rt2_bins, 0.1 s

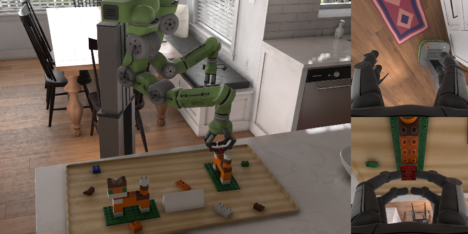R 444 -339 103, -2 5 -100, -90 -43 -1, 25, tips 19 -22 130, 18 20 131, -18 9 127, -18 -10 127. L 316 397 72, 0 0 -100, 0 -100 0, 126, tips 18 74 147, 18 -74 147, -18 -74 147, -18 74 147. Base. Camera 530 -1779 982, -17 87 -46, 98 20 3

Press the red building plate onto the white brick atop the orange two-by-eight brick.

0 128 128 127 128 131 129 234 128 128 128 128 128 128 128 128 128 128 128 128 128 128 128 128 128 128 0 128 128 128 128 128 128 128 128 128 128 128 128 128 128 128
